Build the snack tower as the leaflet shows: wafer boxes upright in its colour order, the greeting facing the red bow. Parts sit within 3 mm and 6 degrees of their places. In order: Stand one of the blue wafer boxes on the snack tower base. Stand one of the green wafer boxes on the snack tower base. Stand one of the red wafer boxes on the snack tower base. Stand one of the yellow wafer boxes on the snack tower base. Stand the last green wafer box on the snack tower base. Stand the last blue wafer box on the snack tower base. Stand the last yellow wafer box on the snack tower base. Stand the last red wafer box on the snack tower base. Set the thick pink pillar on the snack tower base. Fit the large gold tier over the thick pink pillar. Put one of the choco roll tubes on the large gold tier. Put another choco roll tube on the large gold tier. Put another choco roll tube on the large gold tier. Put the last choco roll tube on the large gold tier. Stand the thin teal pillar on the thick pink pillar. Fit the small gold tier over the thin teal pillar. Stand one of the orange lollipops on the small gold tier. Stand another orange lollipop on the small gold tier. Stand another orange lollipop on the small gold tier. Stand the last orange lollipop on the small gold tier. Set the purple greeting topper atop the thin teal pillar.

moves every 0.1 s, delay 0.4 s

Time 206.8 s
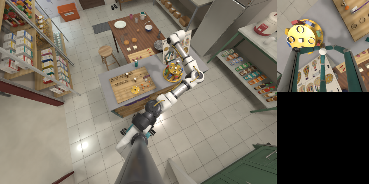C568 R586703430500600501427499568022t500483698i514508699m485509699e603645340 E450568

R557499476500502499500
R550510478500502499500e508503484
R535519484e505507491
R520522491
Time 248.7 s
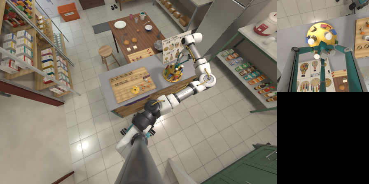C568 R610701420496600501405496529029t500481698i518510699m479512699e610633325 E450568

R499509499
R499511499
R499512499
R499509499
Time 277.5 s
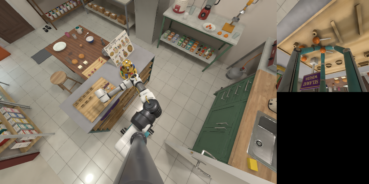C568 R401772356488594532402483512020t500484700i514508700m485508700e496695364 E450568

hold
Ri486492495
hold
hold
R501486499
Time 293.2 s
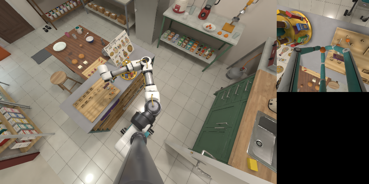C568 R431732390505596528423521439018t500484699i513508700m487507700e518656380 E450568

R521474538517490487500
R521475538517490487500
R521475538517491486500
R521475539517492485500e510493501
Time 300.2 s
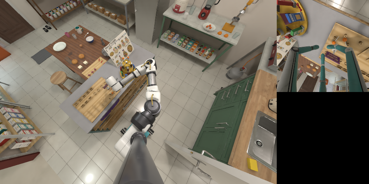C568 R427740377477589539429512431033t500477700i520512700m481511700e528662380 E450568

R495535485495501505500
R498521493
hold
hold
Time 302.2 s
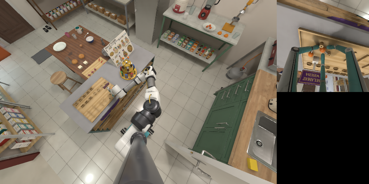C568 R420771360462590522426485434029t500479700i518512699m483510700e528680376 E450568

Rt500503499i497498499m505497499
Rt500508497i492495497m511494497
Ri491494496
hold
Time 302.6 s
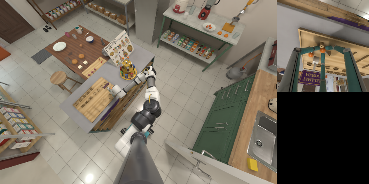C568 R420771360462590522426485435021t500484700i514509700m485509700e528680376 E450568

Rm509494497
hold
hold
R500487499
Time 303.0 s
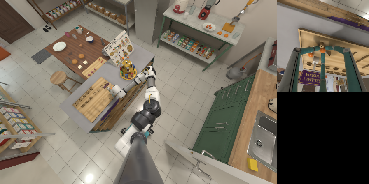C568 R420771360462590522426485435019t500485699i513508699m486509699e528680376 E450568

R501473500
R503456504503498499500
R507445508506496497500e511470508
R514443515510492495500e513466507
R519445522513490492500
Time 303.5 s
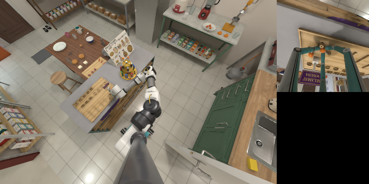C568 R420771360462590522426485435018t500485699i513508699m486508699e529680376 E450568

R523454526515488491500
R524461528516488490500
R525469529516487489500
R524472529516487488500
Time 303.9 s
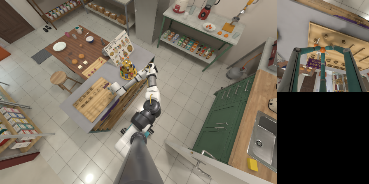C568 R422755364463589526428490431018t500485699i513508699m486508699e531672378 E450568

R525474530516487487500i492493497m508493497
R524475530516488487500
R525476530516488487500
R525476530516488487500
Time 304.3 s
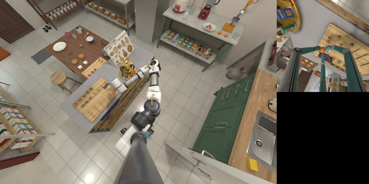C568 R430741374468587537439511421018t500485699i513508699m486508699e537664379 E450568

R525475529515488486500
R525475529515489486500e521489496
R524475529515489485500e520489496
R525476530515489485500e520491495
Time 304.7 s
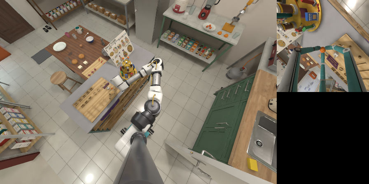C568 R439733385474584548455533417018t500484699i514508699m486508699e543659378 E450568

R524476530514489485500e519491495
R525476530514490484500
R525475530514490484500
R525475530514491483500
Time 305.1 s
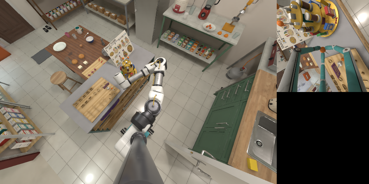C568 R447725397480578559473553420018t500484699i514507699m486508699e549656377 E450568

R525476530514491483500
R525476530514491482500
R525477530513491482500
R525476530513492482500
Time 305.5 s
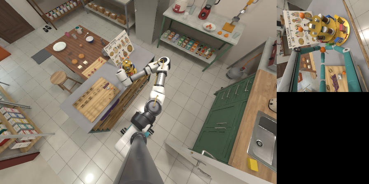C568 R456716408485571569494569428018t500484699i514507699m486508699e555652376 E450568

R524478530512493482500
R523481528512493483500
R518490522509494486500
R514498515507496490500
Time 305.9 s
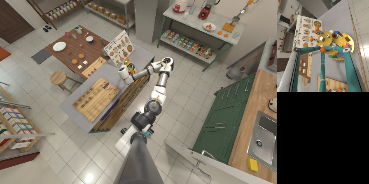C568 R465708419491562578517578440018t500484699i514507699m486508699e561652373 E450568

R507502507504498494500
hold
hold
hold
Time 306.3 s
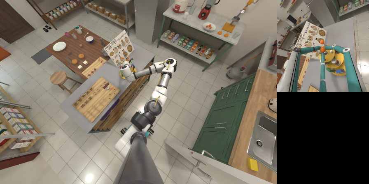C568 R473701430495553585537580452018t500484699i514507699m486508699e566652371 E450568

hold
R501503498498500502500
R501506498497500503500
R501508498497500503500
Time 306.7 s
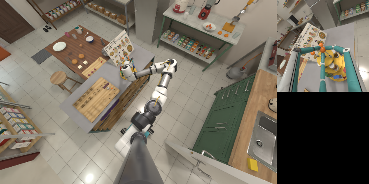C568 R474702432496550586542579456018t500484699i514507699m486508699e566652371 E450568

R500506498
R500505498
R499504498
R500503498
hold
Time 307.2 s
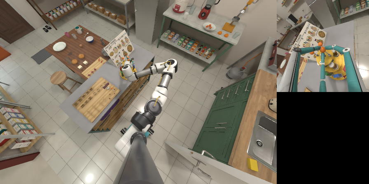C568 R474704432495552585540579454018t500484699i514507699m486508699e567653370 E450568

hold
hold
R500502498501500501500
R501505497501500502500
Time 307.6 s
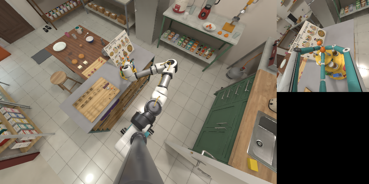C568 R474706432495553585539579453018t500484699i514507699m486508699e567653370 E450568

R501508497502500503500t501508498m507493497
R502508497
hold
R500502498
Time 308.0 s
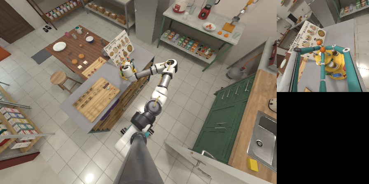C568 R474707432494552585539579454018t500484699i514507699m486508699e567653370 E450568

hold
hold
hold
hold
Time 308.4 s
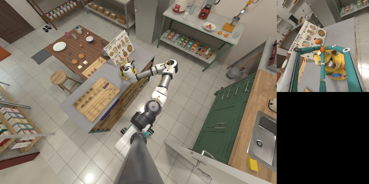C568 R475709432493551586537581455018t500484699i513507699m486507699e568654370 E450568

Rm507494497
Rt500504499i496497499m503497499
Rt500499500i501500500m499500500
hold
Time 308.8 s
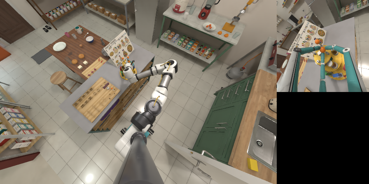C568 R475710432493551586537581455018t500484699i513507699m486507699e568654370 E450568

Rt500498500i501501500m499501500
Rt500498500i502501500m498501500
Rt500497500i503502500m497502500
hold
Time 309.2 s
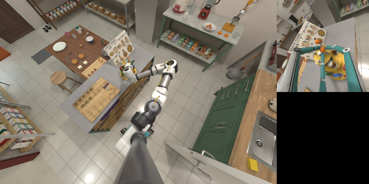C568 R475710432493551586537581455021t500483700i514508700m485508700e568654370 E450568

Rm499501500
hold
hold
R501493490
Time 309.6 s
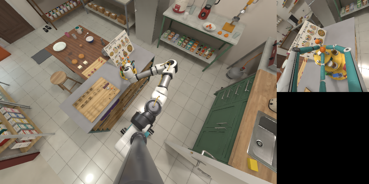C568 R475710432493551586537581455027t500480700i517510700m482509700e568654370 E450568

R501486483
R502472480
R502460483501500500500
R501451490
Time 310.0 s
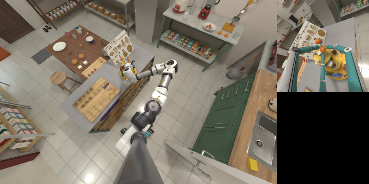C568 R475709432493551586537581455028t500479700i518510700m482510700e568654370 E450568

R500449494
R500455497e507491497
R500465498e505491498
R500479498
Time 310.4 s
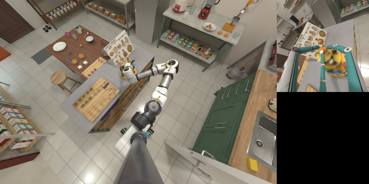C568 R475700426493551586537581455028t500479700i518510700m482510700e569653369 E450568

hold
hold
hold
R500498498
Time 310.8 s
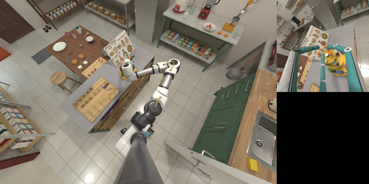C568 R475687426493550586537581455028t500479700i518510700m482510700e570651369 E450568

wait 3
R498498499500499501500
R495497500500498501500
R489494501501496502500
R482492502503494503500
R473489504504492504500
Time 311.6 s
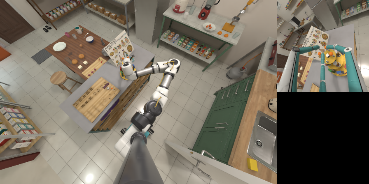C568 R475686426493550586537581455028t500479700i518510700m482510700e570650369 E450568

R466486505505489504500
R460482505506486505500
R453479504507484505500
R447475502508481506500
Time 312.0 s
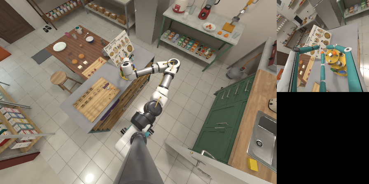C568 R471684427488549586537583458028t500479700i518510700m482510700e570650369 E450568

R441472499509479506500
R437469495511476506500
R434465489512474506500
R432463484514472505500
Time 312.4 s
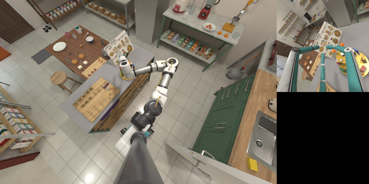C568 R455678429472542586538587470029t500479700i518510700m482510700e567649371 E450568

R430462477516469504500
R429463470517468503500
R431464461519466502500
R434468453520465501500
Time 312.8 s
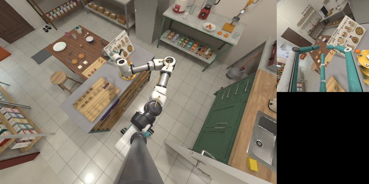C568 R433667427447529579538592491029t500479700i518510700m482510700e562649373 E450568

R438473446521464499500
R444480440522463498500
R450488435523462496500
R458497432524462494500
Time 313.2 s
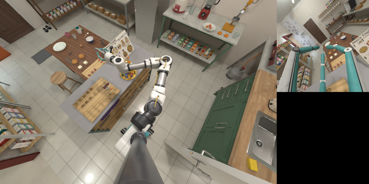C568 R407654416420514559533592523029t500479700i518510700m482510700e555649375 E450568

R466503430523462493500
R474508431520463492500e476503505
R481512433516465490500e474503505
R488517437512467486500e471501504
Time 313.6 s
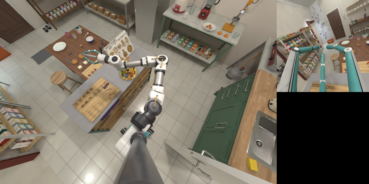C568 R387648394403506524519581556029t500479700i518510700m482510700e548649377 E450568

R494522443510470481500e469499504
R501527451510474477500e469496503
R507533461511478474500e469495502
R513537473513482472500e470494501
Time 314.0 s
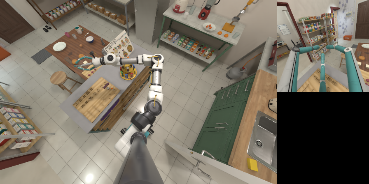C568 R378651369402514485497565576029t500479700i518510700m482510700e540648379 E450568

R517538485514486470500e470492500
R521538497514490469500e471491499
R524535507515494469500e470492498
R526530516515498469500e474493498
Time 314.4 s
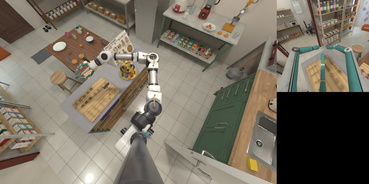C568 R380662352417540461489557581029t500479700i518510700m482510700e529647380 E450568

R527525521515501470500e474492497
R527520525514504471500e474490496
R527515526513507473500e477492496
R527509527513508475500e479494496
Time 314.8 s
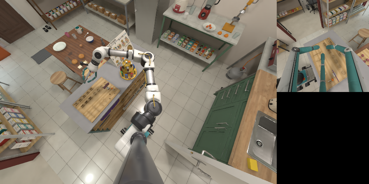C568 R388678352441571462498545589029t500479700i518510700m482510700e519644380 E450568

R526503525512509478500e480493496
R525500523511509480500e482493496
R523498520510510482500e484493496
R520496517509509484500e486495496
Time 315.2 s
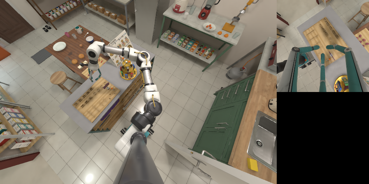C568 R399686362466591477514529594029t500479700i518510700m482510700e511641379 E450568

R517495514508508487500e488497497
R514494511507507489500e490497497
R512494508505506492500e492497498
R509496505504504494500e495499499
